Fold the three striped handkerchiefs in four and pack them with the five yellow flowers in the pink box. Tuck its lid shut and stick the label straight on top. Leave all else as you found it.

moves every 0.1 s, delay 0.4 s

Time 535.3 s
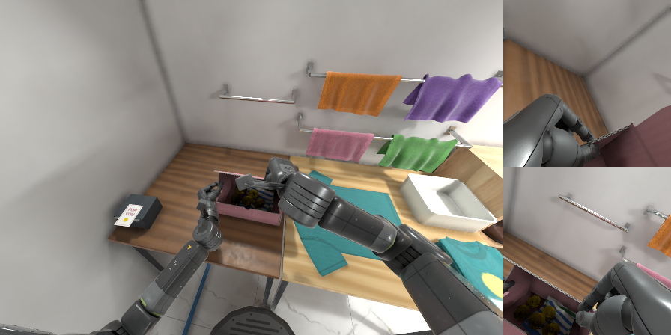C544 R511592334479593532511470595000t514539625i517550625m507544574r490540566l479539559e585597287 L468631366549509587587488452000t516462625i517448626m506455563r490457556l478459551e425632248 E508542

R496509531497494493500
R498510528498496495500
R500507520
R501504510500499499500
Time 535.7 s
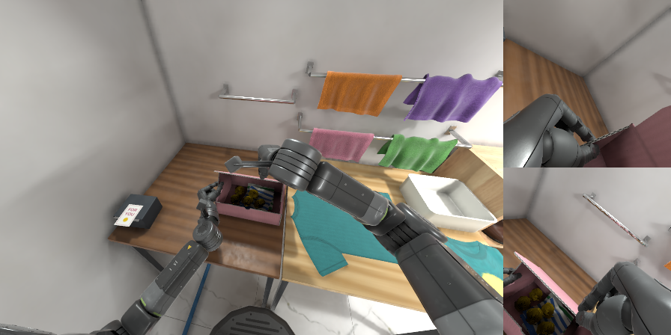C544 R507590341491597521492478597000t514539625i517550625m507544574r490540566l479539559e581587294 L468631366549509587587488452000t516462625i517448626m506455563r490457556l478459551e425632248 E508542

hold
hold
hold
hold
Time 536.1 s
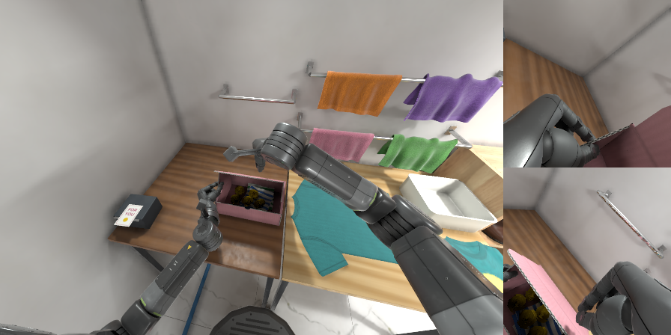C544 R506593351498599517484483597000t514539625i517550625m507544574r490540566l479539559e579585296 L468631366549509587587488452000t516462625i517448626m506455563r490457556l478459551e425632248 E508542

hold
R500499499
hold
hold
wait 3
